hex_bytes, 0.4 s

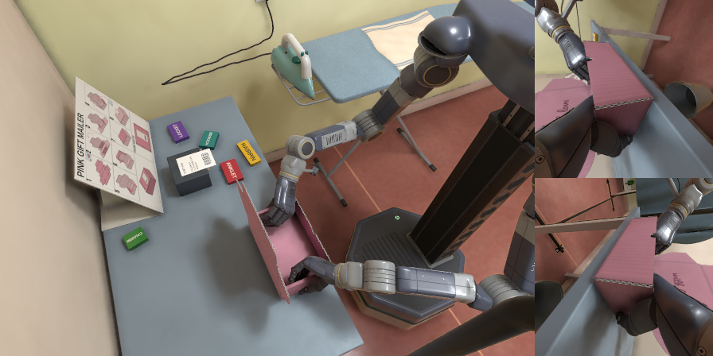R -28 931 513, -69 69 -23, 30 -2 -95, 8, tips 14 36 123, 20 57 124, 4 59 124, -12 60 120, -27 62 109. L 58 934 305, -62 70 -35, 43 -7 -90, 4, tips 14 -35 124, 18 -53 125, 3 -54 125, -13 -54 121, -29 -52 109. Base. Camera 954, -3 81 58, 100 3 0

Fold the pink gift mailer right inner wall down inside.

7947FD7BC89F86B794E587E978582180D80480E8007E880D8007E18178007D38007D17FC7E77C28077CEFFF800800800800800800800800800800800800800800800800800800
